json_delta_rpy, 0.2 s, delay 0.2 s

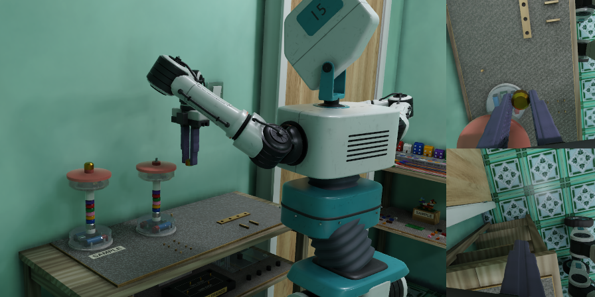R 420 -319 107, 0 0 -100, -98 18 0, 0. L 451 219 242, 0 -1 -100, -98 -18 0, 27. Base. Camera -855 1059 621, 78 -58 -21, -59 -81 3

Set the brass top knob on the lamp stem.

{"left": {"position": {"x": 13.2, "y": 26.8, "z": 13.9}, "rotation": {"roll": -0.1, "pitch": -0.1, "yaw": 6.7}, "grip": 0.00}}
